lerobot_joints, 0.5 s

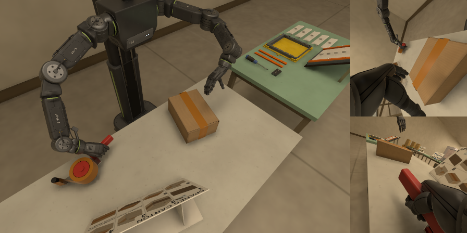R joints 68 74 -118 53 -4 63 86, 398 -510 33, -12 37 -92, 81 58 12, 0, tips 19 54 88, 14 57 106, 5 26 73, -8 22 72, -16 24 70. L joints 86 23 -88 60 122 -61 -95, 635 37 227, 38 -17 -91, 40 91 0, 81, tips 13 11 103, 18 -89 104, 4 -89 105, -11 -90 102, -23 -87 87. Torso joints 779. Base. Camera 955 -636 893, -40 48 -78, 73 68 4
{"right_j1.pos": 67.6, "right_j2.pos": 74.4, "right_j3.pos": -117.6, "right_j4.pos": 53.3, "right_j5.pos": -3.8, "right_j6.pos": 63.4, "right_j7.pos": 85.7, "right_grip.pos": 0, "right_thumb_x.pos": 19.0, "right_thumb_y.pos": 54.0, "right_thumb_z.pos": 87.7, "right_index_x.pos": 13.7, "right_index_y.pos": 56.8, "right_index_z.pos": 105.9, "right_middle_x.pos": 4.9, "right_middle_y.pos": 25.5, "right_middle_z.pos": 73.4, "right_ring_x.pos": -7.5, "right_ring_y.pos": 22.0, "right_ring_z.pos": 72.1, "right_little_x.pos": -16.2, "right_little_y.pos": 23.5, "right_little_z.pos": 69.5, "left_j1.pos": 86.4, "left_j2.pos": 23.3, "left_j3.pos": -88.0, "left_j4.pos": 60.3, "left_j5.pos": 122.3, "left_j6.pos": -61.4, "left_j7.pos": -95.1, "left_grip.pos": 100, "left_thumb_x.pos": 12.7, "left_thumb_y.pos": 10.5, "left_thumb_z.pos": 103.2, "left_index_x.pos": 18.0, "left_index_y.pos": -89.4, "left_index_z.pos": 104.0, "left_middle_x.pos": 3.7, "left_middle_y.pos": -89.4, "left_middle_z.pos": 105.4, "left_ring_x.pos": -10.5, "left_ring_y.pos": -90.1, "left_ring_z.pos": 102.0, "left_little_x.pos": -23.5, "left_little_y.pos": -86.5, "left_little_z.pos": 86.5, "t1.pos": 778.7, "forward.pos": 0.0, "left.pos": 0.0, "turn_left.pos": 0.0}

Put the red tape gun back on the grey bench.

{"right_j1.pos": 65.5, "right_j2.pos": 73.2, "right_j3.pos": -117.3, "right_j4.pos": 52.0, "right_j5.pos": -2.4, "right_j6.pos": 62.3, "right_j7.pos": 83.8, "right_grip.pos": 0, "right_thumb_x.pos": 19.4, "right_thumb_y.pos": 70.6, "right_thumb_z.pos": 71.6, "right_index_x.pos": 15.1, "right_index_y.pos": 44.6, "right_index_z.pos": 103.4, "right_middle_x.pos": 5.2, "right_middle_y.pos": 24.6, "right_middle_z.pos": 66.3, "right_ring_x.pos": -7.2, "right_ring_y.pos": 19.8, "right_ring_z.pos": 64.6, "right_little_x.pos": -12.6, "right_little_y.pos": 21.9, "right_little_z.pos": 65.7, "left_j1.pos": 86.4, "left_j2.pos": 23.2, "left_j3.pos": -88.0, "left_j4.pos": 60.2, "left_j5.pos": 122.3, "left_j6.pos": -61.4, "left_j7.pos": -95.1, "left_grip.pos": 100, "left_thumb_x.pos": 12.4, "left_thumb_y.pos": 10.2, "left_thumb_z.pos": 103.6, "left_index_x.pos": 18.1, "left_index_y.pos": -89.0, "left_index_z.pos": 103.9, "left_middle_x.pos": 3.8, "left_middle_y.pos": -89.2, "left_middle_z.pos": 104.6, "left_ring_x.pos": -10.5, "left_ring_y.pos": -90.1, "left_ring_z.pos": 102.0, "left_little_x.pos": -23.7, "left_little_y.pos": -88.2, "left_little_z.pos": 86.1, "t1.pos": 778.8, "forward.pos": 0.0, "left.pos": 0.0, "turn_left.pos": 0.0}
